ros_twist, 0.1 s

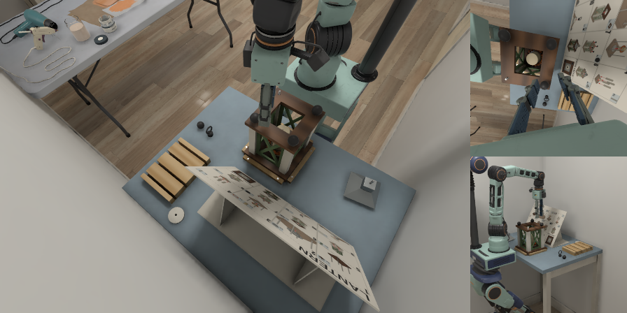R 388 25 273, 1 0 -100, 91 42 1, 48. Base. Camera 692 203 698, -33 -33 -88, -63 78 -6

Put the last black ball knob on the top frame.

twist: {linear: {x: 0.019, y: -0.236, z: -0.011}, angular: {x: -0.01, y: 0.02, z: 1.78}}
gripper: {position: 0.048}
cmd_vel: {linear: {x: 0.000, y: 0.000}, angular: {z: 0.00}}
